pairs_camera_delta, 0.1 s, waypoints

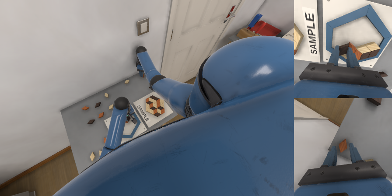R -40 -215 979, 0 46 89, -30 85 -44, 40. L -129 134 783, 0 47 89, -85 47 -24, 26. Base. Camera 809, 0 -46 -89

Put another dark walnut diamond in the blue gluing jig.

R: position x=+0 y=+7 z=+13 rotation rx=+0.1 ry=+0.2 rz=+0.4 | L: position x=-1 y=+6 z=+11 grip=-4 | base forward=+0 left=-1 turn_left=+0.0
